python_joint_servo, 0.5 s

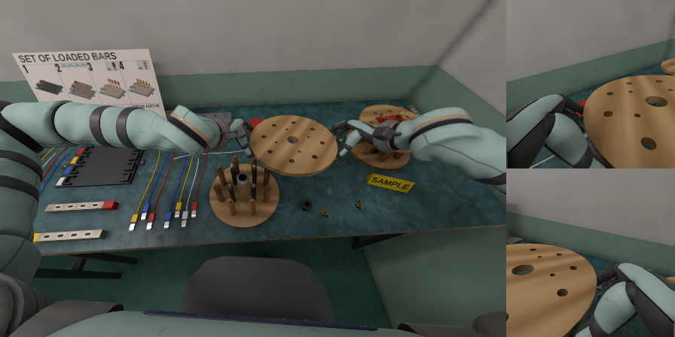R joints 39 80 -29 131 82 -57 91, 453 -181 156, 0 58 -81, 100 0 0, 52, tips 15 -6 103, 13 80 106, 5 37 63. L joints 82 59 -71 132 62 -74 140, 446 19 157, 3 -58 -81, -100 -5 0, 57, tips 13 7 102, 13 -89 104, 5 -37 63. Torso joints 237. Base. Head 3 49. Camera 140 4 499, 55 3 -83, 5 -100 -1
right.servo_j([0.689, 1.395, -0.505, 2.291, 1.423, -0.996, 1.592])
right.gripper.move(0.052)
right.move_thumb(0.015, -0.006, 0.103)
right.move_index(0.013, 0.080, 0.106)
right.move_middle(0.005, 0.037, 0.063)
left.servo_j([1.437, 1.022, -1.246, 2.311, 1.085, -1.294, 2.442])
left.gripper.move(0.057)
left.move_thumb(0.013, 0.007, 0.102)
left.move_index(0.013, -0.089, 0.104)
left.move_middle(0.005, -0.037, 0.063)
torso.move(0.237)
base.move(0.000, 0.000, 0.000)
head.move(0.052, 0.848)

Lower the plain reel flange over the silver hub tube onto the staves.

right.servo_j([0.691, 1.395, -0.506, 2.297, 1.420, -1.002, 1.602])
right.gripper.move(0.051)
right.move_thumb(0.018, -0.006, 0.103)
right.move_index(0.014, 0.077, 0.106)
right.move_middle(0.005, 0.036, 0.063)
left.servo_j([1.441, 1.017, -1.247, 2.310, 1.087, -1.302, 2.448])
left.gripper.move(0.055)
left.move_thumb(0.017, 0.006, 0.103)
left.move_index(0.014, -0.087, 0.105)
base.move(-0.006, -0.007, 0.040)
